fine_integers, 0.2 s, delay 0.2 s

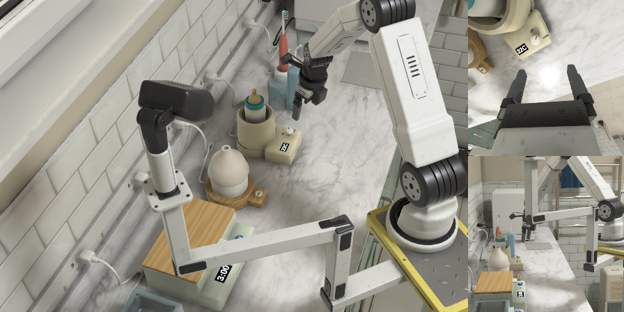R 583 10 151, 16 6 -98, 39 -92 0, 68. Camera -461 570 1164, 67 -23 -71, -38 -92 -7
58317,976,15138,-30374,-6129,-2702,6753

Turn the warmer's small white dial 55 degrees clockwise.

57836,271,16139,-30381,-6131,-2664,6753
